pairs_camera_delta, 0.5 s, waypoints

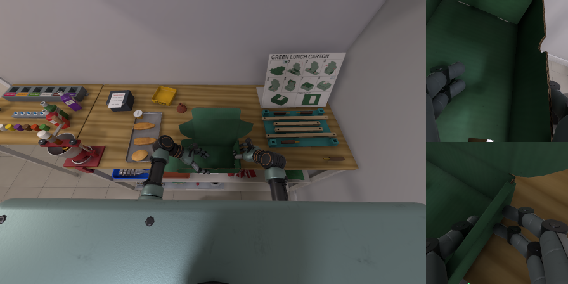R 137 38 787, -39 -15 91, 82 -52 26, 18, tips 0 -28 144, 12 14 147, -12 2 146. L -34 107 761, 76 40 52, 11 71 -70, 81, tips 0 51 146, 12 -46 147, -12 -47 146. Base. Head 1 62. Camera 760, 0 -47 -88

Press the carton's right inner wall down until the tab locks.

R: position x=-3 y=+0 z=+0 rotation rx=-0.3 ry=-0.8 rz=-0.3 grip=-10 thumb thumb_x=+0 thumb_y=-5 thumb_z=+1 index index_x=+0 index_y=-6 index_z=-2 middle middle_x=+0 middle_y=-4 middle_z=-1 | L: position x=+0 y=+10 z=+7 rotation rx=-2.6 ry=-0.3 rz=+0.1 grip=-1 thumb thumb_x=+0 thumb_y=-2 thumb_z=-1 index index_x=+0 index_y=+0 index_z=+0 middle middle_x=+0 middle_y=-2 middle_z=+1 | base forward=+0 left=+0 turn_left=+0.0
